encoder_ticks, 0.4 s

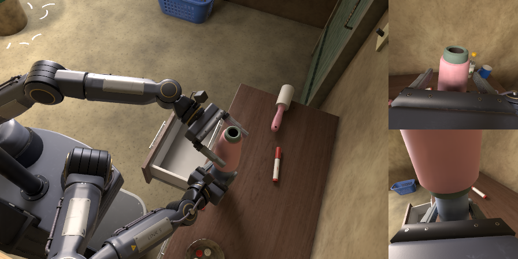R joints -22 -56 -86 126 -139 -12 -123, 250 -554 1015, 90 -25 -36, -27 -96 0, 67. L joints -70 77 -6 38 70 36 102, 240 -562 1184, -23 -94 -26, -97 23 0, 100. Torso joints 543. Camera -133 -592 1879, 47 18 -86, 39 -92 3
1793,1416,1072,3487,463,1907,647,67,1254,2920,1985,2475,2844,2457,3203,100,543

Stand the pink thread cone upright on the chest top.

1794,1417,1073,3487,463,1906,647,57,1253,2921,1982,2472,2842,2460,3209,52,543
